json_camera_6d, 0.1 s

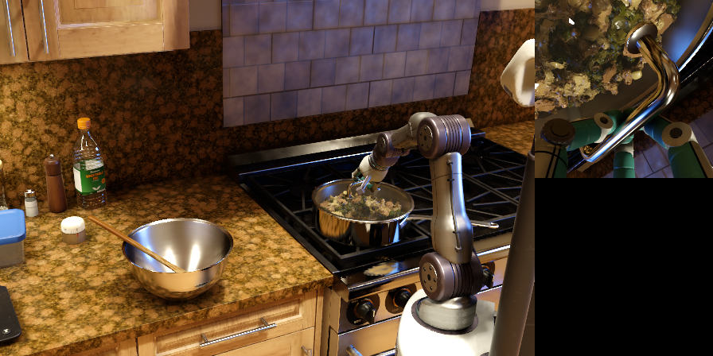R 263 11 1765, -20 41 89, -47 -84 28, 0, tips 0 -7 120, 4 2 122, -2 1 123. Camera 869, 2 -92 -40
{"arm": {"position": [0.263, 0.011, 1.765], "rotation": [-0.860, 0.357, -0.364, -0.468, -0.838, 0.282], "gripper": 0.000, "thumb": [0.000, -0.007, 0.120], "index": [0.004, 0.002, 0.122], "middle": [-0.002, 0.001, 0.123]}}

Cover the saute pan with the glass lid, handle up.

{"arm": {"position": [0.263, 0.012, 1.765], "rotation": [-0.860, 0.357, -0.363, -0.468, -0.837, 0.285], "gripper": 0.005, "thumb": [0.000, -0.009, 0.118], "index": [-0.002, -0.001, 0.115], "middle": [0.005, -0.003, 0.114]}}
